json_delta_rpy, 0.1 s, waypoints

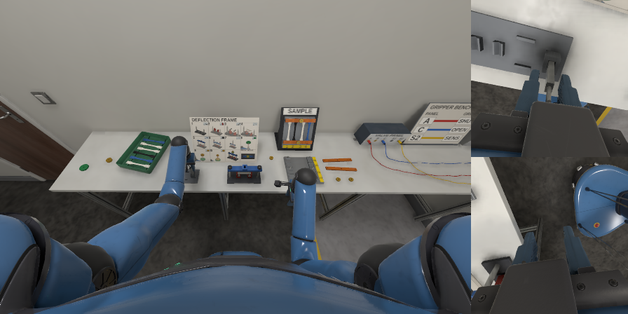R 400 -270 132, 0 0 -100, -100 4 0, 40. L 601 268 96, 0 0 -100, 5 -100 0, 30. Base. Head 0 54. Camera 104 0 897, 59 0 -81, 0 -100 0

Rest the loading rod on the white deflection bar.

{"right": {"position": {"x": 0.8, "y": 0.9, "z": 0.6}, "rotation": {"roll": 0.0, "pitch": -0.2, "yaw": -0.3}}, "left": {"position": {"x": -0.4, "y": -0.1, "z": 0.0}, "rotation": {"roll": 0.0, "pitch": -0.1, "yaw": 0.0}, "grip": 0.00}, "base": {"forward": 0.1, "left": -0.1, "turn_left": 0.0}, "head": {"pan": 0.2, "tilt": 0.0}}
